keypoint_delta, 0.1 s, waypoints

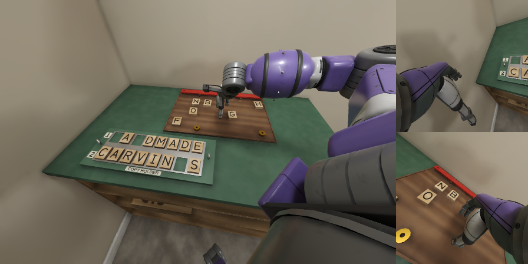R 100 372 480, 0 100 -1, 9 1 100, 62, tips 15 8 124, 24 85 125, 6 86 126, -10 40 66. L -472 201 90, 0 100 0, 64 0 -77, 96, tips 15 12 123, 21 -106 124, 4 -106 125, -13 -107 122. Base. Head -40 47. Camera 448, 0 73 68, 100 0 0

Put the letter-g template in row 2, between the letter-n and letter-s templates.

R565523536501501496501500505t499500500i499500500m500500500r500500500 L500501500500499501500499500 B500500500 E501500
